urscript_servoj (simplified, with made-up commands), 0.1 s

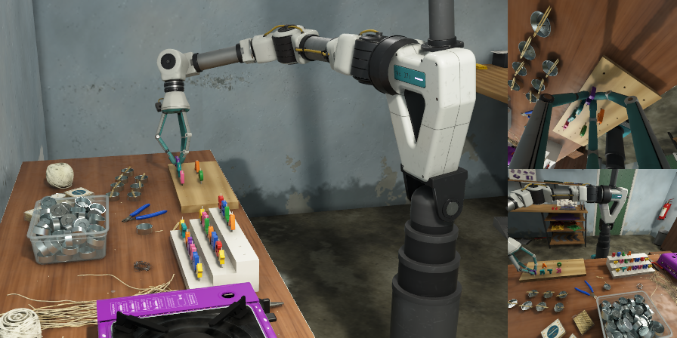R joints 105 87 -114 57 -62 84 -28, 445 -645 53, 5 34 -94, -100 9 -2, 4, tips 0 -13 199, 5 4 199, -4 4 199. Torso joints 259. Base. Camera 894 1190 647, -33 -89 -31, -94 35 0
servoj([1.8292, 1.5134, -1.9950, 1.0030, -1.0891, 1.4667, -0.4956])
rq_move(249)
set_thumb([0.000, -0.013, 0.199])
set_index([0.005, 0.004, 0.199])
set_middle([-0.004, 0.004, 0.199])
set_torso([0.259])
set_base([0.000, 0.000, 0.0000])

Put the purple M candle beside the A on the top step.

servoj([1.8693, 1.5260, -1.9570, 1.0214, -1.1356, 1.5224, -0.4616])
rq_move(255)
set_thumb([0.000, -0.001, 0.195])
set_index([-0.006, -0.005, 0.194])
set_middle([0.006, -0.006, 0.193])
set_base([0.000, 0.000, -0.0001])
